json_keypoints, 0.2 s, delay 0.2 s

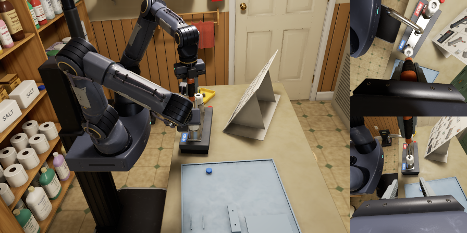R 390 -247 280, 0 71 -71, 100 0 0, 58. L 399 -55 295, 0 0 -100, 95 32 0, 29. Base. Camera 489 -1052 867, -14 81 -57, 99 10 -10
{"right": {"points": [390.0, -331.6, 365.4, 350.6, -247.1, 280.4, 429.1, -246.8, 280.5]}, "left": {"points": [398.9, -54.2, 414.5, 422.3, -46.9, 294.6, 376.0, -62.5, 294.5]}, "base": [0.0, 0.0, 0.000]}

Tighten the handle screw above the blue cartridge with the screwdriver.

{"right": {"points": [390.3, -331.3, 365.5, 350.9, -246.8, 280.4, 429.3, -246.5, 280.5]}, "left": {"points": [401.4, -54.3, 411.8, 409.5, -59.8, 291.8, 392.7, -48.8, 291.8]}, "base": [0.0, -0.1, 0.000]}
